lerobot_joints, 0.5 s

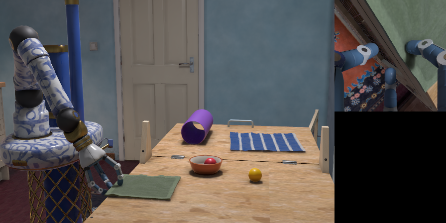R joints -27 44 23 109 46 11 -33, 373 449 -1, 1 54 -84, 86 42 27, 42, tips 0 -27 146, 29 16 147, -23 14 146. Torso joints 525. Camera 1616 922 484, -96 -22 -18, -22 98 -2
{"j1.pos": -26.7, "j2.pos": 43.8, "j3.pos": 23.4, "j4.pos": 108.9, "j5.pos": 46.2, "j6.pos": 10.6, "j7.pos": -33.5, "grip.pos": 30, "thumb_x.pos": 0.0, "thumb_y.pos": -27.0, "thumb_z.pos": 146.3, "index_x.pos": 28.8, "index_y.pos": 16.1, "index_z.pos": 147.1, "middle_x.pos": -23.3, "middle_y.pos": 13.8, "middle_z.pos": 146.2, "t1.pos": 524.6}

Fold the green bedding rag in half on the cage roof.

{"j1.pos": -31.4, "j2.pos": 42.3, "j3.pos": 18.7, "j4.pos": 107.6, "j5.pos": 45.2, "j6.pos": 13.3, "j7.pos": -29.7, "grip.pos": 22, "thumb_x.pos": 0.0, "thumb_y.pos": -19.4, "thumb_z.pos": 146.3, "index_x.pos": 27.4, "index_y.pos": 15.3, "index_z.pos": 146.4, "middle_x.pos": -16.9, "middle_y.pos": 10.3, "middle_z.pos": 146.2, "t1.pos": 524.7}
